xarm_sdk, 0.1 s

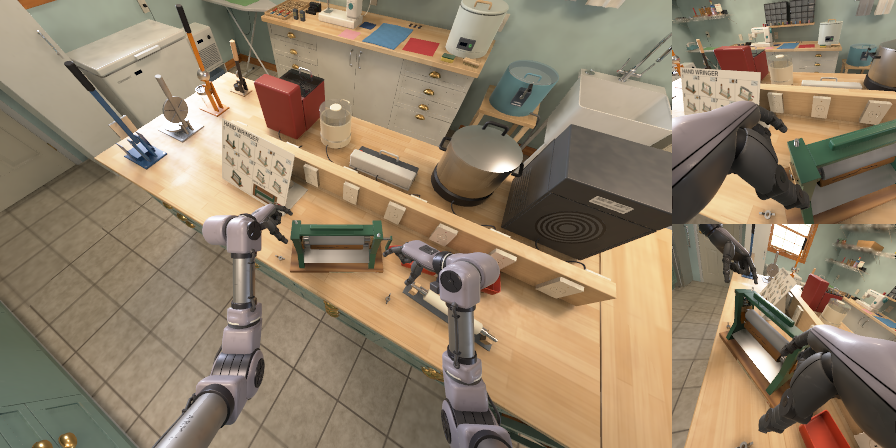R 453 -188 249, -8 30 -95, 88 48 8, 60, tips 15 -5 124, 25 98 126, 5 43 74, -11 40 66, -27 37 59. L 588 164 260, -1 -50 -87, -100 -3 3, 60, tips 15 5 124, 25 -97 126, 5 -43 74, -11 -41 66, -27 -38 59. Base. Head 0 60. Camera 227 0 902, 50 0 -87, 0 -100 0
right.set_servo_cartesian([452.9, -187.6, 248.6, 175.4, -17.5, 119.9])
right.set_gripper_position(534)
right.move_thumb(14.9, -4.7, 124.2)
right.move_index(25.2, 97.8, 125.9)
right.move_middle(5.0, 43.5, 74.1)
right.move_ring(-11.3, 40.3, 66.0)
right.move_little(-27.0, 37.4, 59.4)
left.set_servo_cartesian([587.6, 164.5, 259.8, 178.3, -29.7, -87.4])
left.set_gripper_position(534)
left.move_thumb(15.0, 5.0, 124.2)
left.move_index(25.1, -97.2, 125.8)
left.move_middle(5.0, -43.4, 74.1)
left.move_ring(-11.3, -40.6, 66.2)
left.move_little(-27.1, -38.0, 59.1)
base.move(0.0, 0.0, 0.0)
head.move(0.0, 60.1)

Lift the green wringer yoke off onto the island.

right.set_servo_cartesian([480.7, -179.5, 266.9, 176.5, -22.5, 110.9])
right.set_gripper_position(533)
right.move_thumb(14.8, -5.1, 124.9)
right.move_index(25.1, 98.0, 125.8)
right.move_middle(5.0, 43.4, 74.5)
right.move_ring(-11.4, 40.3, 66.1)
right.move_little(-27.5, 37.3, 58.7)
left.set_servo_cartesian([590.5, 146.8, 272.3, 176.5, -33.3, -84.4])
left.set_gripper_position(533)
left.move_thumb(15.2, 5.0, 124.4)
left.move_index(25.1, -97.4, 125.6)
left.move_middle(5.0, -43.2, 74.5)
left.move_ring(-11.4, -39.6, 66.2)
left.move_little(-27.4, -37.9, 59.2)
